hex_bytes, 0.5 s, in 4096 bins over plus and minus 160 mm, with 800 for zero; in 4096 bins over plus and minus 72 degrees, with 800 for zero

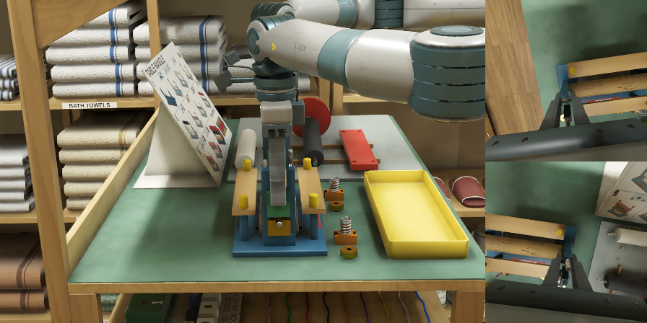R 54 400 1299, 0 100 0, 4 0 100, 22. L 45 399 1049, 0 100 0, 3 0 100, 22. Base. Camera 504, -1 31 95, 100 4 0

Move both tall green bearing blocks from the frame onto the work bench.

7F77F7430800800800FF78047F6412800800800FFF800800800
